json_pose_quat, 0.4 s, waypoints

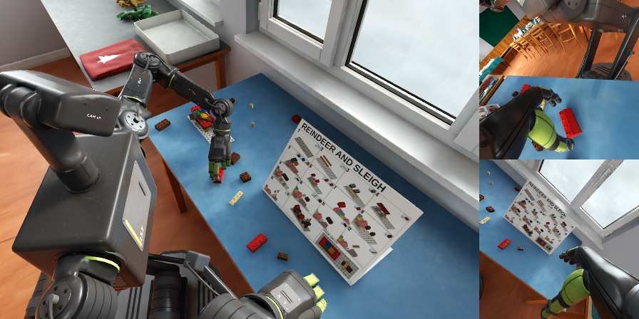R 381 -243 337, 0 0 -100, 83 56 0, 96, tips 15 -12 123, 21 106 124, 4 106 125, -13 107 122, -28 104 102. L 267 312 53, 0 0 -100, 20 98 0, 76, tips 15 -1 125, 24 -92 126, 6 -92 125, -10 -40 66, -22 -39 59. Base. Camera 316 -372 875, 3 66 -75, 100 -8 -2
{"right": {"position": [0.381, -0.243, 0.337], "rotation": [0.001, 0.467, 0.884, -0.002], "gripper": 0.096, "thumb": [0.015, -0.012, 0.123], "index": [0.021, 0.106, 0.124], "middle": [0.004, 0.106, 0.125], "ring": [-0.013, 0.107, 0.122], "little": [-0.028, 0.104, 0.102]}, "left": {"position": [0.267, 0.312, 0.053], "rotation": [0.000, 0.102, 0.995, 0.001], "gripper": 0.076, "thumb": [0.015, -0.001, 0.125], "index": [0.024, -0.092, 0.126], "middle": [0.006, -0.092, 0.125], "ring": [-0.010, -0.040, 0.066], "little": [-0.022, -0.039, 0.059]}, "base": [0.000, 0.000, 0.000]}

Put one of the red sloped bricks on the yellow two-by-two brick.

{"left": {"position": [0.270, 0.309, 0.025], "rotation": [0.000, 0.105, 0.994, 0.001], "gripper": 0.077, "index": [0.024, -0.093, 0.126], "little": [-0.021, -0.039, 0.059]}}
